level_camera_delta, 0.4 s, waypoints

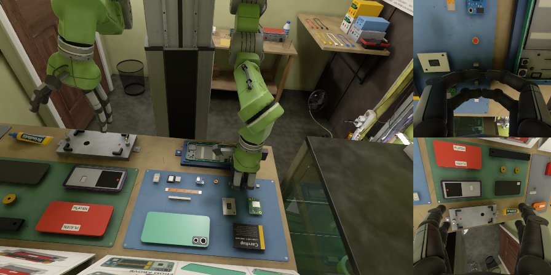R -290 348 404, -32 94 -10, -95 -31 5, 126, tips 18 -74 147, 18 74 147, -18 74 147, -18 -74 147. L 132 536 366, 0 100 0, 6 0 100, 8, tips 18 13 130, 18 -12 130, -18 -7 129, -18 6 129. Base. Camera 550, 5 71 70, 100 -7 0

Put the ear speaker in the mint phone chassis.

R500500500500500500500t500500500i500500500m500500500r500500500 L500498502500500500492t500497499i500503498m500501499r500498499 B500500500
